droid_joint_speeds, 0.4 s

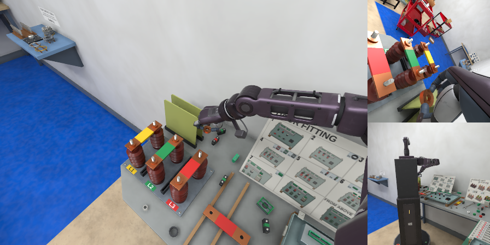R joints 85 57 -104 105 86 -35 -25, 503 -153 230, 20 -8 -98, 36 93 0, 13, tips 14 21 91, 14 55 92, 5 38 53, -8 35 47, -18 35 43. Torso joints 817. Base. Head -9 49. Camera 128 -15 715, 65 -10 -75, -15 -99 0

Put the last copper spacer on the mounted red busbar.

[-0.05, 0.10, -0.01, 0.43, -0.42, -0.03, 0.38, 1.00, 0.000, 0.000, 0.000, 0.000, 0.000, 0.000, 0.000, 0.000, 0.000, 0.000, 0.000, 0.000, 0.000, 0.000, 0.000, 0.000, 0.000, 0.000, 0.000, 0.00, 0.00]
